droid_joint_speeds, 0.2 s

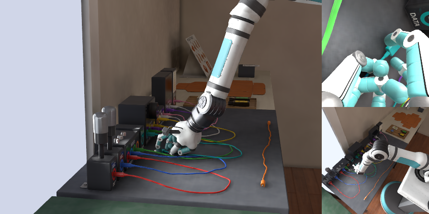R joints -23 70 90 75 -30 42, 683 133 0, 57 -29 -77, -22 -96 20, 32, tips 0 15 123, 35 -12 147, 21 30 147, 16 -12 100, 23 8 78. Torso joints 813. Base. Camera 407 1730 519, 18 -96 -21, -98 -19 0

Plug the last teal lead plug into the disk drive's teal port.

[0.03, -0.02, 0.06, -0.19, 0.04, 0.07, 0.74, 0.000, 0.000, 0.000, 0.000, 0.000, 0.000, 0.000, 0.000, 0.000, 0.000, 0.000, 0.000, 0.000, 0.000, 0.000, 0.000, 0.000, 0.000, 0.00]
